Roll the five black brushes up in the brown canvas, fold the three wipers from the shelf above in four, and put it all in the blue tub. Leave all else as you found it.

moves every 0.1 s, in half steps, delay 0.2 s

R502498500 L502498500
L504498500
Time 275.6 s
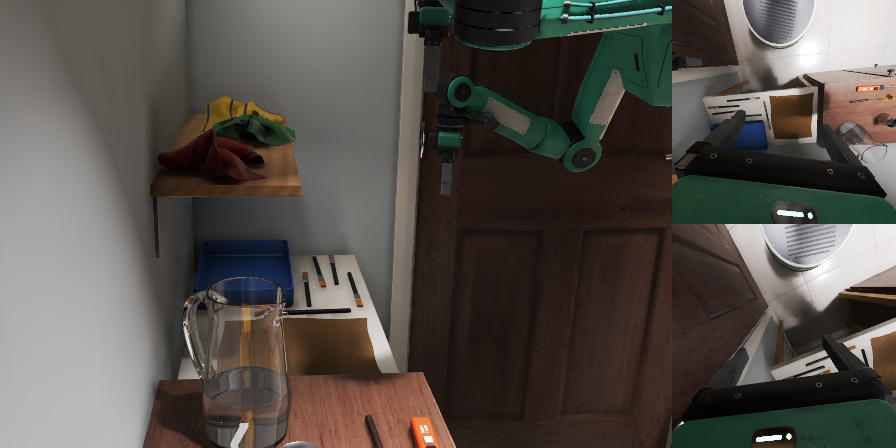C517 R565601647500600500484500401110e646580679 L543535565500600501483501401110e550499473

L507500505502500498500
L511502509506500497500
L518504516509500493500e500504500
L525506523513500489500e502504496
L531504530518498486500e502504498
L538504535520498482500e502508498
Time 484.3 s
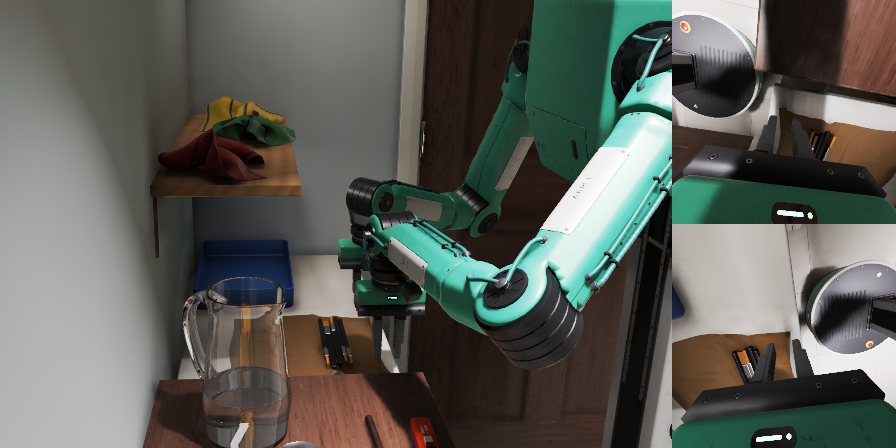C517 R520645581500600500599500511023e582612647 L527645528500600499401500489022e560585442

R504512500 L504516502e498500502
R502512500 L504512502
R502512500 L502510500
R502512500 L502510500
R502510500 L502508500
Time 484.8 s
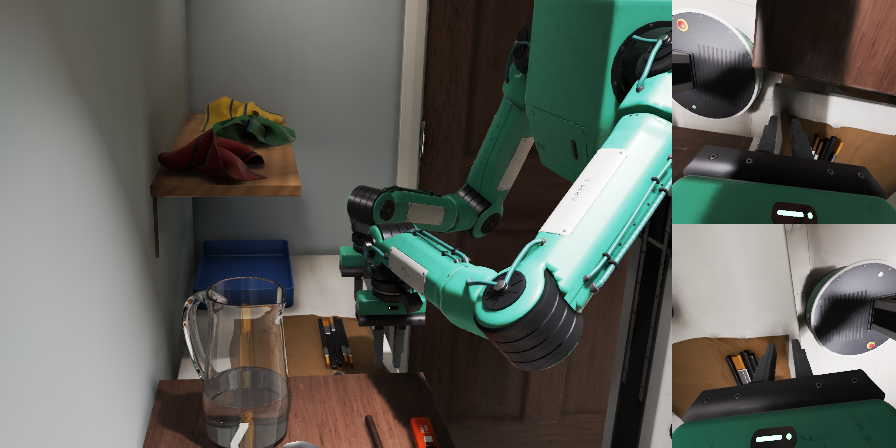C517 R520649581500600500599500511023e583613647 L527650529500600499401500489020e560586443

R502508500 L502506500
R504506500 L500504500
hold
hold
hold
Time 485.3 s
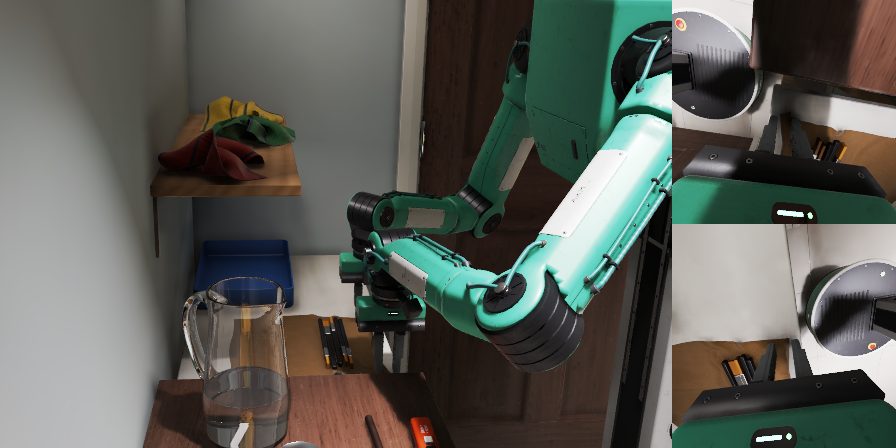C517 R521652581500600500599500511023e584613647 L527652529500600499401500489020e561587443

hold
L502500498
R502500500500500500496 L502502498500500500496
L502502498
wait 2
R502500500500500502495
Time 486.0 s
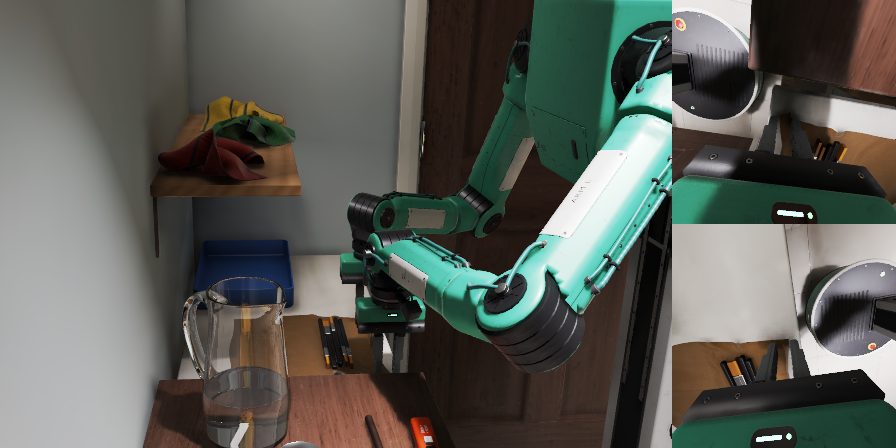C517 R521652581500600500599500511019e584613647 L527653529500600499401500489020e561587443

L502498500500500500496
R504498498500500500500
hold
hold
R500498500500500500495 L502500500500500500497
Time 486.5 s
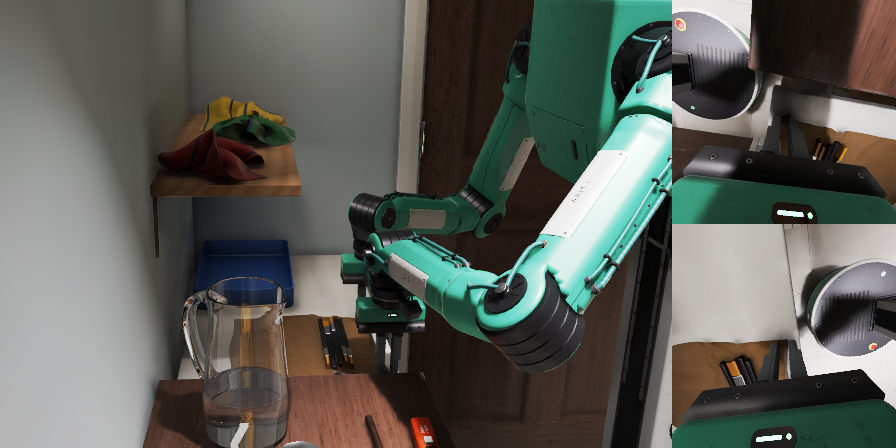C517 R521652581500600500599500511014e585613647 L527653529500600499401500489012e561587443

hold
R502498500
hold
R502500500500500500497 L502500500500500500497
hold
R502498500500500500505 L500500500500500500505
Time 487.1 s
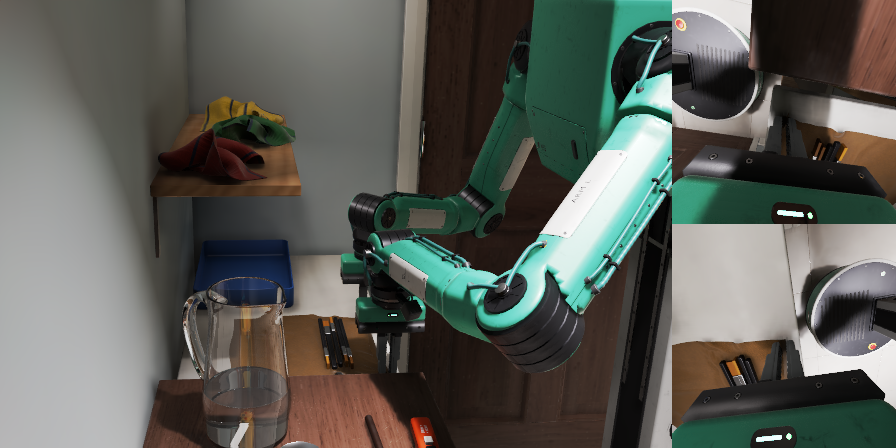C517 R521652581500600500599500510009e585613647 L527653529500600499401500489008e561587443

R502498500500500500497 L500500500500500500497
L502498500500500500497
R504498500
hold
R502498500
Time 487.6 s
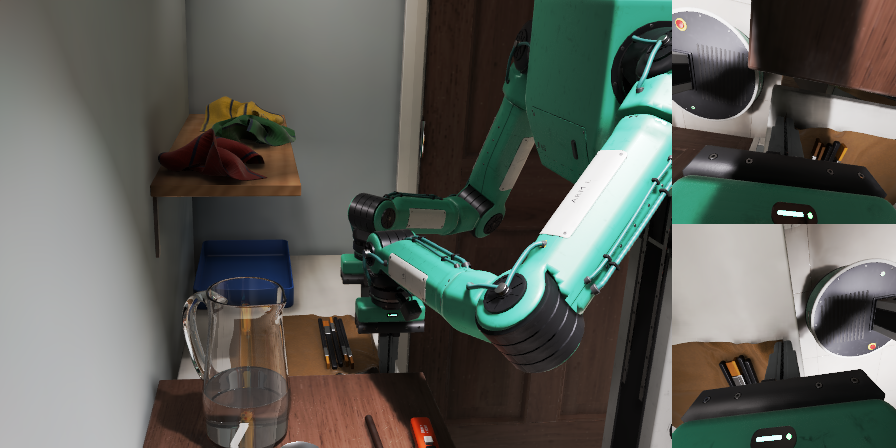C517 R521652581500600500599500511002e585613647 L527653529500600500401500489002e561587443

R500498500500500500505 L502500498500500500505
hold
hold
R502500500
hold
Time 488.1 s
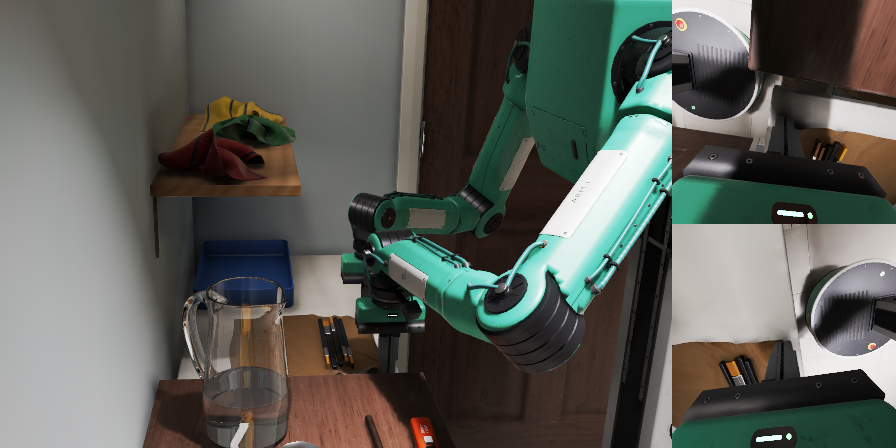C517 R521652581500600500599500510002e585613647 L527653529501600500401500489002e561587443

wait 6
R500494500 L500494500
R500490500 L498490500500500502500
R498484500 L496484502
R496482500 L494482501
R490478499 L490478499
R486476498 L486476498502500500500
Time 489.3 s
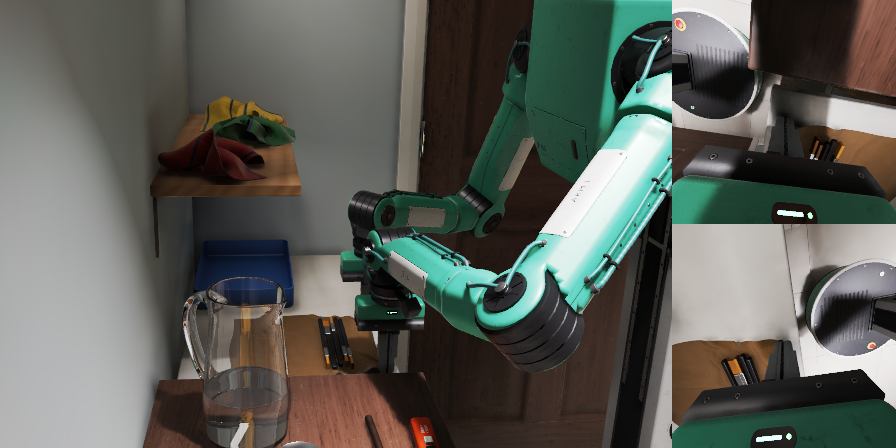C517 R521651581500600500599500511002e584613647 L527651529500600499401500489002e560587443

R482476498e484500486 L480476498
R480480498 L478478497
R478484495 L478482497500500498500
R476486497500500498500 L476486497500500496500
R474488497501500494500 L472488497500500496500
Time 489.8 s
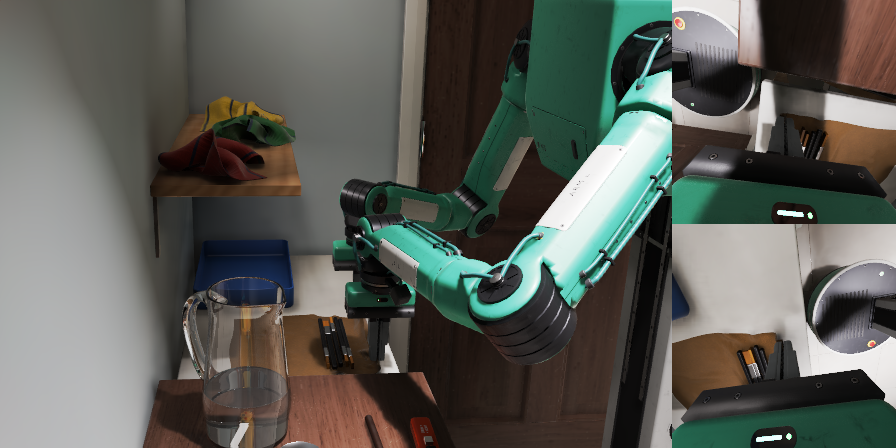C517 R516645581500600500599500510002e580612645 L522645529500600500401500489002e558584442

R474492497501500492500 L472492497501500494500
R476494497501500492500 L478494497501500492500
R480494498501500494500e466488498 L482496498501500494500
R486496498500500496500e467486506 L486496498500500496500
R490498499e475488507 L490498499500500496500
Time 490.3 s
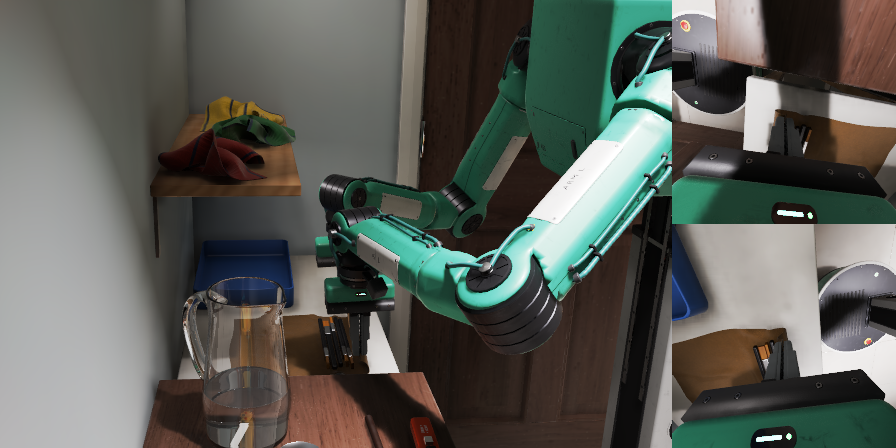C517 R509643580506600501599494511002e572611641 L515643528505600501401505489002e554582444

R496498500498500498500e486492502 L496498500
L500498500
R502498500500500500500
hold
hold
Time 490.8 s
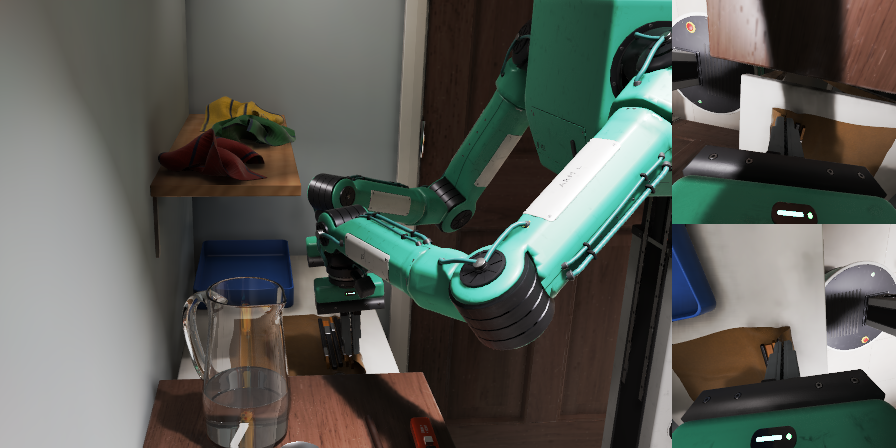C517 R506642580508600500599492511002e567608643 L512643528508600501401508489002e553581446

hold
hold
R502500498
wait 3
R500498500500500498500e490496503 L498500500500500498500
R496500500500500496500e481490506 L496502500
